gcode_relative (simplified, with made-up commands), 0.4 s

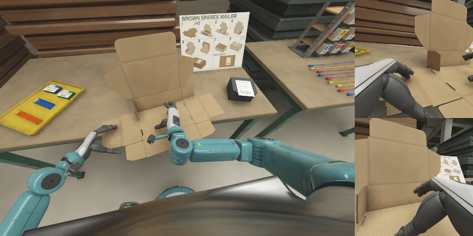R 475 0 870, 61 45 -65, 77 -52 37, 96, tips 15 -12 123, 21 104 125, 4 106 125. L 411 210 835, 23 -74 -63, -97 -16 -18, 96, tips 15 12 123, 21 -106 124, 4 -106 126. Base. Head -10 56. Camera 154 -13 1310, 55 -10 -83, -18 -98 0

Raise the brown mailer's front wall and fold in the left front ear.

T1 G91 G1 X2.6 Y-11.1 Z3.3 A-10.1 B5.2 C10.7 S96.0
